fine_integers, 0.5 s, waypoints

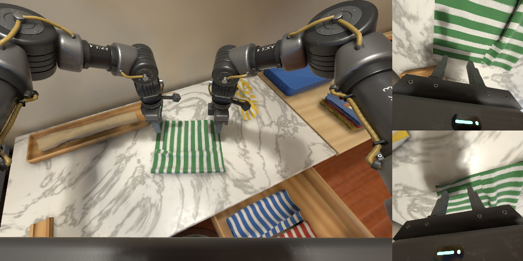R 562 -87 886, 0 0 -100, -100 1 0, 45. L 564 152 886, 0 0 -100, -100 0 0, 46. Base. Head 0 54. Camera 123 0 1462, 58 0 -81, 0 -100 0
56217,-8726,88565,-22152,22263,-2,4505,56412,15151,88555,22221,-22196,-10,4564,0,0,0,15,9495

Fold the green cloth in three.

60482,-8393,85972,-22180,22240,13,4505,60746,15686,86027,22231,-22209,8,4564,0,0,-5,36,9496
